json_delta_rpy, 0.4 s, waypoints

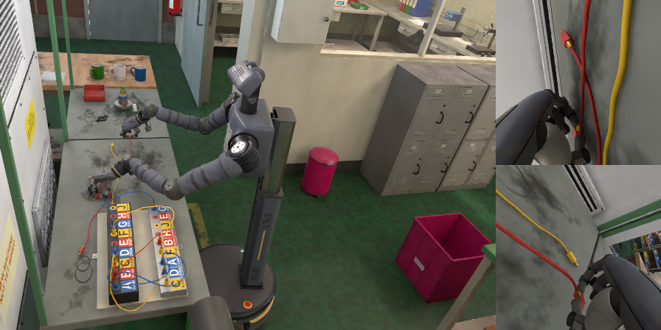R 606 -389 41, 7 -33 -94, 98 19 0, 3, tips 18 34 107, 19 57 108, 7 45 62, -10 44 56, -22 42 51. L 684 86 -3, 20 74 -64, -96 29 3, 4, tips 18 -33 106, 18 -59 109, 6 -43 74, -10 -40 67, -22 -39 59. Base. Camera 300 1572 1237, -15 -82 -55, -99 9 14

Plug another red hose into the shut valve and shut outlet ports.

{"right": {"position": {"x": 0.2, "y": 0.5, "z": 0.5}, "grip": 0.00, "thumb": {"thumb_x": -0.3, "thumb_y": 11.0, "thumb_z": -6.0}, "index": {"index_x": 1.4, "index_y": -10.4, "index_z": -6.3}, "middle": {"middle_x": 0.0, "middle_y": 0.0, "middle_z": 0.1}, "ring": {"ring_x": -0.2, "ring_y": 0.0, "ring_z": -0.1}, "little": {"little_x": 0.2, "little_y": 0.0, "little_z": 0.5}}, "left": {"position": {"x": -5.6, "y": 2.3, "z": 1.6}, "rotation": {"roll": -3.0, "pitch": -9.2, "yaw": 0.3}, "grip": 0.00, "thumb": {"thumb_x": 2.6, "thumb_y": -21.8, "thumb_z": -13.3}, "index": {"index_x": 4.4, "index_y": 21.3, "index_z": -15.9}, "middle": {"middle_x": 0.0, "middle_y": 0.0, "middle_z": -2.5}, "ring": {"ring_x": 0.0, "ring_y": 0.0, "ring_z": -3.0}, "little": {"little_x": 1.0, "little_y": 0.0, "little_z": -2.0}}}
